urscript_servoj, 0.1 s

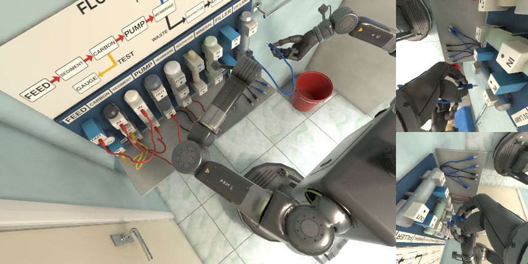R joints 26 67 -18 117 -81 56 -18, 463 -222 299, 62 79 6, -7 13 -99, 7, tips 16 35 125, 24 57 126, 7 56 126, -10 43 56, -22 42 51. L joints 79 17 -74 99 -113 64 24, 501 -126 300, 52 -83 -18, 13 -13 98, 6, tips 15 -35 124, 24 -56 126, 7 -56 126, -10 -43 56, -22 -42 51. Torso joints 379. Base. Camera 151 338 972, 35 -16 -92, -64 -76 -11
servoj([0.4547, 1.1653, -0.3136, 2.0478, -1.4114, 0.9772, -0.3175]) # right
rq_move(238) # right
set_thumb([0.016, 0.035, 0.125]) # right
set_index([0.024, 0.057, 0.126]) # right
set_middle([0.007, 0.056, 0.126]) # right
set_ring([-0.010, 0.043, 0.056]) # right
set_little([-0.022, 0.042, 0.051]) # right
servoj([1.3854, 0.3037, -1.2846, 1.7301, -1.9660, 1.1132, 0.4254]) # left
rq_move(238) # left
set_thumb([0.015, -0.035, 0.124]) # left
set_index([0.024, -0.056, 0.126]) # left
set_middle([0.007, -0.056, 0.126]) # left
set_ring([-0.010, -0.043, 0.056]) # left
set_little([-0.022, -0.042, 0.051]) # left
set_torso([0.379])
set_base([0.000, 0.000, 0.0000])

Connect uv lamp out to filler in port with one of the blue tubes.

servoj([0.5967, 1.0553, -0.3912, 1.9144, -1.4553, 1.0596, -0.3411]) # right
rq_move(255) # right
set_thumb([0.017, 0.053, 0.118]) # right
set_index([0.022, 0.049, 0.123]) # right
set_middle([0.006, 0.047, 0.121]) # right
set_little([-0.021, 0.041, 0.052]) # right
servoj([1.3896, 0.2880, -1.2789, 1.6620, -1.9425, 1.0992, 0.3723]) # left
rq_move(255) # left
set_thumb([0.017, -0.053, 0.118]) # left
set_index([0.022, -0.047, 0.122]) # left
set_middle([0.006, -0.047, 0.122]) # left
set_little([-0.021, -0.042, 0.051]) # left
set_base([0.000, 0.000, 0.0002])
